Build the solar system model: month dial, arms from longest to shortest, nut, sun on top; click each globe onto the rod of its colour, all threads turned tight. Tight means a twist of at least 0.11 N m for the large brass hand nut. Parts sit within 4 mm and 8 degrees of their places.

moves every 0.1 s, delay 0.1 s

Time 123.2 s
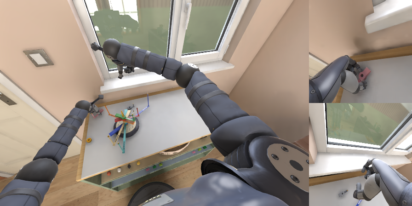C546 R456584391481598508531498595022t517522607i517573607m507544574r490541566l479539560e534557344 L397652376514598516569502428020t514478624i515429626m507457574r490460566l479461560e409601270 E474546

Lt501496500i500507499
Li500507499
Lt500494500i500506500
hold
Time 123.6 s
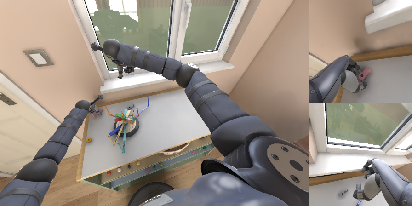C546 R456584391481598508531498595022t517522607i517573607m507544574r490541566l479539560e534557344 L397652376514598516569502427016t514477624i515435625m507457574r490460566l479461560e409601270 E474546

Lt501494500i501505500
Lt501492499i500501499
Lt501491498i501507498r500500499
Lt502484496i502513496m500500497r500500497l500500498
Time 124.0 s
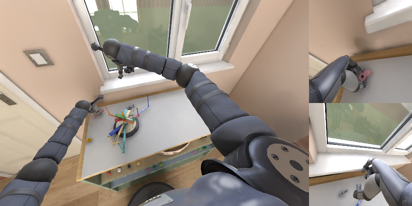C546 R456584391481598508531498595022t517522607i517573607m507544574r490541566l479539560e534557344 L397652376514598516569502427014t514476625i516438626m507457574r490460566l479461560e409601270 E474546

Lt502479494i503518494
L500501500m500500497r500500497l501500497
L501493500m500500497r500500497
L503482499m500500497r500500497l501499497
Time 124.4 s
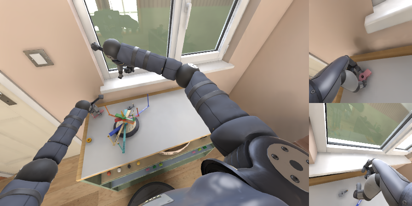C546 R456584391481598508531498595022t517522607i517573607m507544574r490541566l479539560e534557344 L397652376514598516569502428011t514475625i516440625m507457571r490460563l479461557e409601269 E474546

L509467496501502500500t503486496i502512496m500500497r500500497
L515457492500503500500t502490498i501508498m500500497r500500497l500500498
L519453489500503500500t502489498m500500497l500500498e487493495
L521453489500504500500t501487497i501511496m500500497r500499497l500500498e488491497
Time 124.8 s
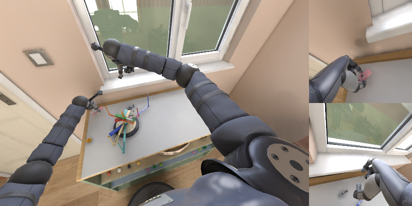C546 R457585391481598508531498595022t517522607i517573607m507544574r490541566l479539560e535557344 L401640374514598516567502426011t515474624i516439626m507457567r490460560l479460554e406600267 E474546

L523454488500504500500t501486497i502514496l500499498e491492499
L525455487499504500500t502485496i503515495m500499498e494492501
L529457485499505499500t502483495i503517494r499499499l500499499e496492503
L533461483499505499500t502481495i503518493l500499499e498493504
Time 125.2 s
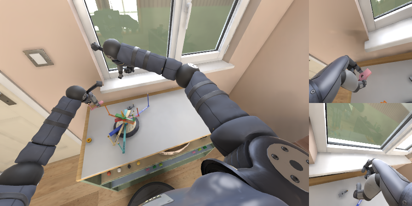C546 R457585391481598508531498595022t517522607i517573607m507544574r490541566l479539560e535557344 L411620369514598515563503423011t514474625i516439626m507456564r491459557l479459552e402597266 E474546

L538470481500504500500r499499499e501497503
L542480479500504500500r500498499
L545492477499504500500
L546502476499504500500
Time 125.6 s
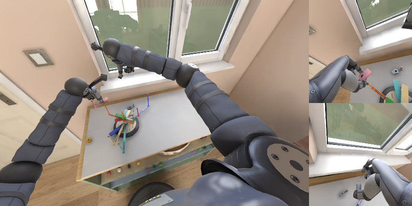C546 R457584391481598508531498595022t517522607i517573607m507544574r490541566l479539560e535557344 L427607361515598515558503419011t514474625i516439625m507456563r490458556l478458551e402596267 E474546

L543507478499504499500
L537509481
L527507486500501500500t502483496i502515495m500499499
L518505491t502489497i501510497
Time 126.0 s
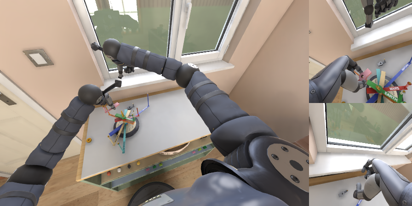C546 R456584391481598508531498595022t517522607i517573607m507544574r490541566l479539560e534557344 L445609351517598513554502416011t514474625i516439625m507456563r490457556l478458551e407601267 E474546

L509503496t502490498i501508498
Lm499500500
Lr500500501
Lt501491498m500501501
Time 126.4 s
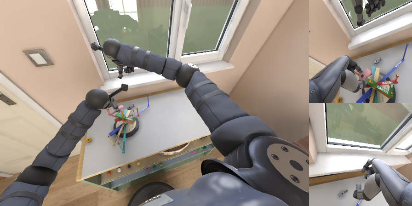C546 R456584391481598508531498595022t517522607i517573607m507544574r490541566l479539560e534557344 L450610349516598513554502416012t515474625i515438626m506455563r490457556l478458551e409603267 E474546

hold
L503499499500499500500e497496502
L505499498500498500500e497493503
L506500498500497500500e498493504
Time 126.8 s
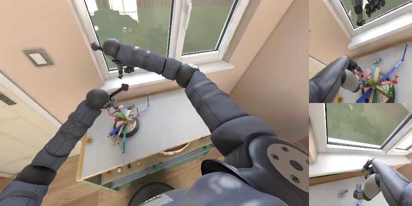C546 R457584391481598508531498595022t517522607i517573607m507544574r490541566l479539560e535557344 L451610348516598513555502417012t515474625i515438626m507456563r490457557l478458551e408601268 E474546

L506500498500497500500e499494504
L506500498500497500500e499495504
L506499499500498500500e500494504
L504501499500498500500e499494503
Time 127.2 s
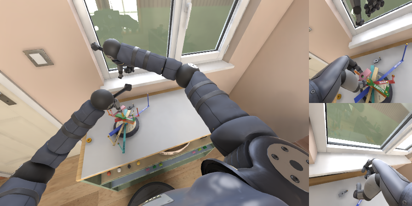C546 R457585391481598508531498595022t517522607i517573607m507544574r490541566l479539560e535557344 L453610348515598514559503419012t515474625i515438626m507456563r490457557l478458551e408599270 E474546

L502503499e497495502
L501505499e497498500
L500505500
L500506500
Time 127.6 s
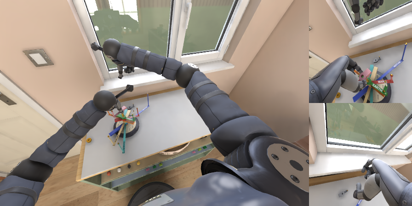C546 R457584391481598508531498595022t517522607i517573607m507544574r490541566l479539560e535557344 L454612348515598514560503420012t515474625i515438626m507456563r490457557l478458551e407598270 E474546

L500506500
L500505500
L500505500
L500506499
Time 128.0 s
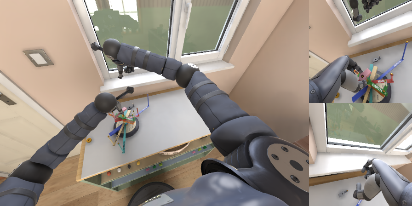C546 R456584391481598508531498595022t517522607i517573607m507544574r490541566l479539560e535557344 L454614348515598514560503420012t515474625i515438626m507456563r490457557l478458551e407599269 E474546

L500506499
L500505500
L500505500
L500505500
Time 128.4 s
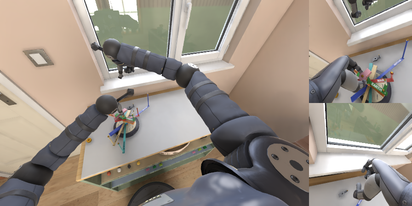C546 R456584391481598508531498595022t517522607i517573607m507544574r490541566l479539560e535557344 L454617348515598514560502420012t515474625i515438626m507456563r490457557l478458551e407600268 E474546

L500506500
L500505500
hold
Lt500491498i502510497l500500501
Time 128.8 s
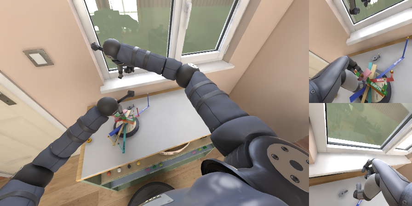C546 R456585391481598508531498595022t517522607i517573607m507544574r490541566l479539560e535557344 L454619348515598514560503420012t515474625i515438626m507456563r490457557l478458551e407601267 E474546

L500500499
hold
L500502500
L500507500
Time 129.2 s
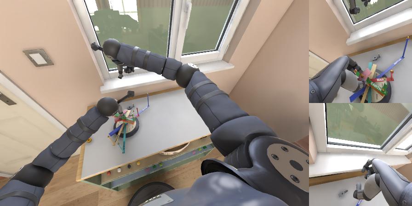C546 R456585391481598508531498595022t517522607i517573607m507544574r490541566l479539560e535557344 L454619348515598514560503420012t514474625i516439626m507456563r490457557l478458552e407601267 E474546

L500512500
L500511500
L500508500t501494499i501506498
L500505499t500499500i500501500
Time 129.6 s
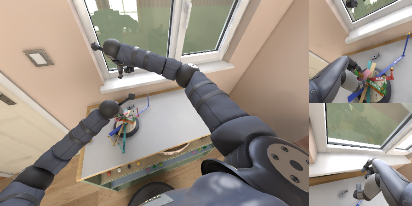C546 R457585391481598508531498595022t517522607i517573607m507544574r490541566l479539560e535557344 L454624348515598514560503420012t514474625i516439626m507456563r490457557l478458552e407603266 E474546

Lt500501500i500499500
Lt500502500i500498500
L500500500t500504500i500497500
Lt500505500i499493500m500500501r500501501l500500501
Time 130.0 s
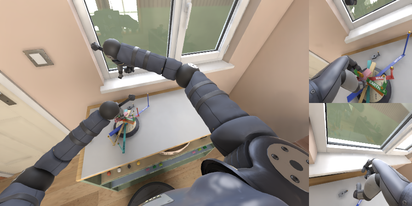C546 R456584391481598508531498595022t517522607i517573607m507544574r490541566l479539560e534557344 L454625348515598514560503420015t514476625i516436626m507456563r490457557l478458552e407604265 E474546

Li499492500m500501505r500502503l500500503
Lt501500500m500501507r500501503l501502505
Lm500501507r500503504l501501503
Lm499500506r500503504
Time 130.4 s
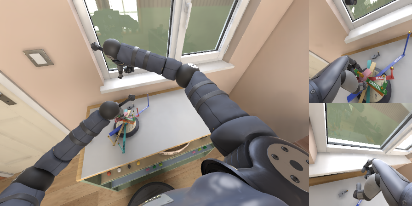C546 R456584391481598508531498595022t517522607i517573607m507544574r490541566l479539560e535557344 L454625348515598514560503420021t514479625i515428626m507457570r490459560l478460556e407604265 E474546

Lr500502504l500500502
Lr500500502
Lt500499500i500501500r500500502
Lr500499501l500500501
Lr500499501
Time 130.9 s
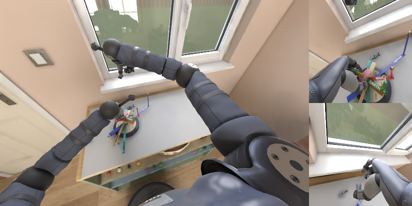C546 R456584391481598508531498595022t517522607i517573608m507544574r490541566l479539560e535557344 L454625348515598514560503420020t515478625i515428626m506457574r490460565l478460558e407604265 E474546

Ri500500501 Lr500499501
Rt500497505i498505507 Ll500501501
Rt501487514i497516515
Rt501475516i498527515 Ll501501501
Rt499472511i500525508
Rt498479503
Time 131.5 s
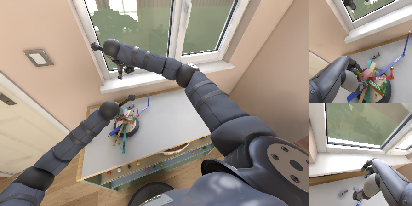C546 R456584391481598508531498595043t518509620i514590623m507544574r490541566l479539560e535557344 L454625348515598514560503420020t515478625i515428626m506457574r490460566l478461559e407604265 E474546

Rt497490499i501505499
hold
Rt499499500
R500503500t500509501i500495501 L499497499
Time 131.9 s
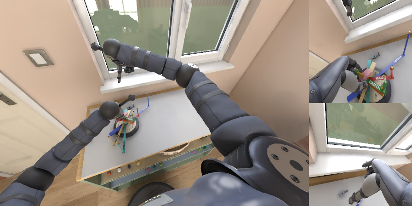C546 R456584391481598508531498595071t515489623i515605624m507544574r490541566l479539560e535557344 L454625348515598514560503420020t515478625i515428626m506457574r490460566l479461560e407604265 E474546

R499512499500499500500t500516501i500489501 L497488497
R499521498500496500500t500514501i500488501 L492477493e490489501
R499527498500490499500i500487500 L483467487500501500500
R499530498500485498500i500487500 L474462482499503501500
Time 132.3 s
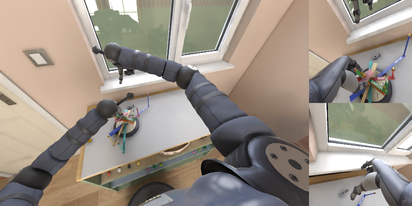C546 R456589391481598508529498596053t515501626i515595625m507544574r490541566l479539560e536560344 L452620346515598515560503420020t515478625i515428626m506457574r490460566l479461560e405602266 E474546

R498529498500482498500t500502498i500487500 L468463478498508503500
R498526499500481498500t500508499i500487500 L464466475497512504500
R499526499500481498500t500511500i500489500 L461471473497514505500
R499526498500481498500t500511500i500495500 L459475472497514505500
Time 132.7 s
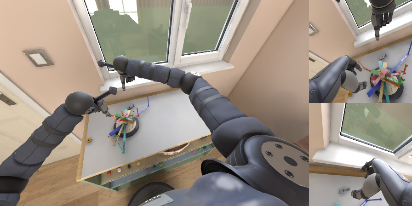C546 R455602390483598503504498600040t515507624i515579625m507544574r490541566l479539560e541566344 L439604337513599511551503414020t515478625i515428626m506457574r490460566l479461560e394594260 E474546

R498526498500481498500t500511500i500497500e512509500 L457479471497514505500e466481462
R498526499500481498500t500499500e511508499 L456483470497514505500
R499525499500481499500t501503499i501492499m500500499r500500499l500500499e509510499 L456487469498514505500
R499526499501481499500t500503500i500499500m500500501l501500500e509511498 L456490469499514505500
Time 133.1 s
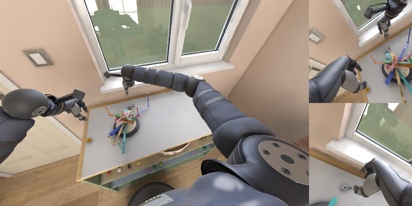C546 R455613389486599498475498597025t515518624i515572625m507544574r490541566l479539560e546571344 L420595324507600505531502405020t515478625i515428626m506457574r490460566l479461560e379586244 E474546

R499526499501481499500 L456492470499512505500
R499526499501481498500t500502500i499500500 L460494472499510504500
R499526499501482498500t501508499i501492499m500500498r500500498l500500499 L469497478499506502500
R498526499501482499500t500501500i500501500m499500500r500500501l499500500 L480499486
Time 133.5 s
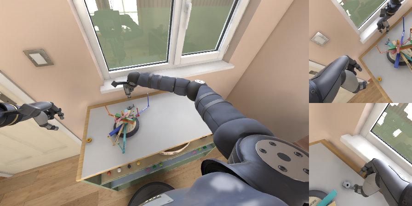C546 R454625389489599496448498586021t515521624i515571625m507544574r490541566l479539559e549575343 L402591311500600503513503401020t515478625i515428626m506457574r490460566l479461560e371580222 E474546

R498526499502481499500r500500501 L491500494
R499527499502481499500l500500501
R499529499501483499500
R499529499501486499500
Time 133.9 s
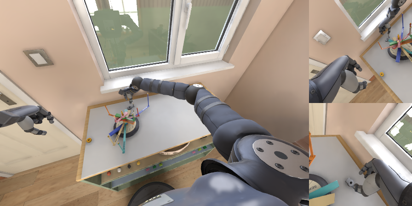C546 R454636388493600495427498568020t515523624i515571625m506544574r490540566l478539559e548580342 L396591307500600502511502401020t515478625i515428626m506457574r490460566l479461560e370578215 E474546

R499524499501492500500
R500517499 L500500500
R501509500
hold
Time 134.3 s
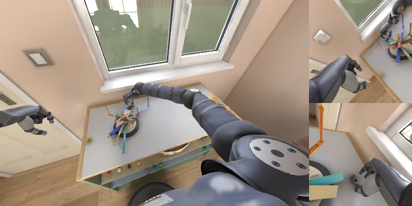C546 R453647388494600495418498558021t515522624i515571625m506544574r490541566l479539560e546585340 L396591307500600502511502401020t515478625i515428626m506457574r490460566l479461560e371578216 E474546

hold
R499504500e498498501
R499509501
R500512501
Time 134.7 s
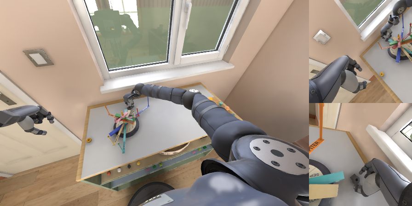C546 R453649388494600496418498558021t515522624i515571625m506544574r490541566l479539560e545585340 L396591307500600502511502401020t515478625i515428626m506457574r490460566l479461560e370578216 E474546

R501511500
R500506499
hold
R500501500
